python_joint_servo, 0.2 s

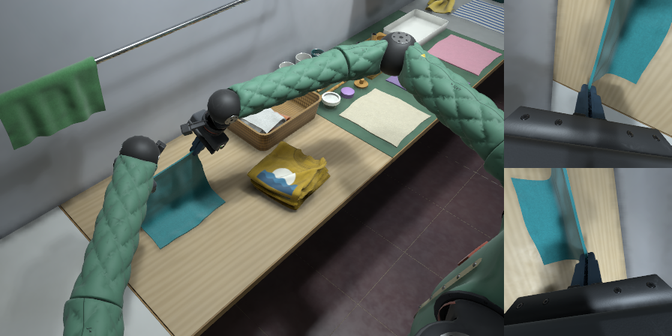R joints 96 23 -98 94 73 -66 -16, 884 82 179, 43 19 -88, 90 0 44, 3. L joints 81 52 -77 102 66 -80 -41, 883 299 178, 43 0 -90, -90 0 -43, 2. Torso joints 614. Base. Camera 144 620 1027, 48 -51 -71, -71 -70 2
right.servo_j([1.682, 0.393, -1.703, 1.636, 1.268, -1.153, -0.279])
right.gripper.move(0.003)
left.servo_j([1.417, 0.909, -1.343, 1.781, 1.152, -1.392, -0.707])
left.gripper.move(0.002)
torso.move(0.614)
base.move(0.000, 0.000, 0.000)

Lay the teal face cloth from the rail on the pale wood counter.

right.servo_j([1.661, 0.368, -1.707, 1.568, 1.294, -1.160, -0.323])
right.gripper.move(0.000)
left.servo_j([1.403, 0.880, -1.348, 1.721, 1.159, -1.382, -0.736])
left.gripper.move(0.000)
